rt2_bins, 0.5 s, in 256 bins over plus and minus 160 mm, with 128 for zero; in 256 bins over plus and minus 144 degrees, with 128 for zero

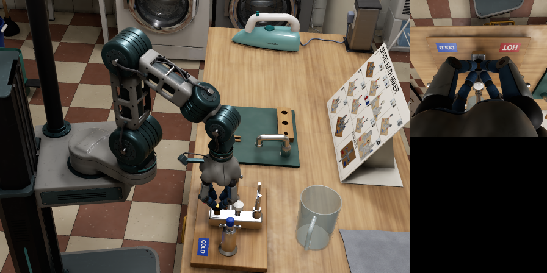R 398 -240 109, 0 0 -100, 83 55 0, 16, tips 0 -18 157, 18 0 157, 0 17 157, -17 0 157. Base. Camera 187 -1316 1221, 12 77 -63, 99 -13 3

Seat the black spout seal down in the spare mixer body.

0 127 128 113 128 128 128 229 128 128 128 128 128 128 128 128 128 128 128 128 128 128 128
